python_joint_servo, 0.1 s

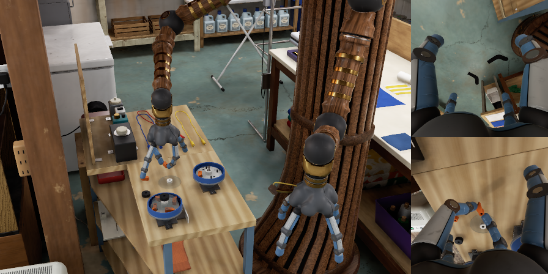R joints 47 64 -117 91 60 -67 -50, 615 -210 44, 0 0 -100, -29 96 0, 22, tips 0 -20 179, 124 0 173, -1 22 179, -127 0 172. L joints 17 21 18 95 -7 -116 53, 586 541 178, 0 0 -100, 0 -100 0, 195, tips 0 110 179, 110 0 179, 0 -110 179, -110 0 179. Torso joints 597. Base. Camera 1429 1243 1089, -50 -72 -49, -82 58 -1
right.servo_j([0.818, 1.112, -2.035, 1.594, 1.052, -1.163, -0.868])
right.gripper.move(0.022)
right.move_thumb(0.000, -0.020, 0.179)
right.move_index(0.124, 0.000, 0.173)
right.move_middle(-0.001, 0.022, 0.179)
right.move_ring(-0.127, 0.000, 0.172)
left.servo_j([0.301, 0.370, 0.309, 1.666, -0.120, -2.017, 0.928])
left.gripper.move(0.195)
left.move_thumb(0.000, 0.110, 0.179)
left.move_index(0.110, 0.000, 0.179)
left.move_middle(0.000, -0.110, 0.179)
left.move_ring(-0.110, 0.000, 0.179)
torso.move(0.597)
base.move(0.000, 0.000, 0.000)

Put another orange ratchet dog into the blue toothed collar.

right.servo_j([0.818, 1.116, -2.006, 1.690, 1.032, -1.237, -0.718])
right.gripper.move(0.007)
right.move_thumb(0.000, -0.016, 0.176)
right.move_index(0.121, 0.000, 0.175)
right.move_middle(0.000, 0.014, 0.176)
right.move_ring(-0.123, 0.000, 0.174)
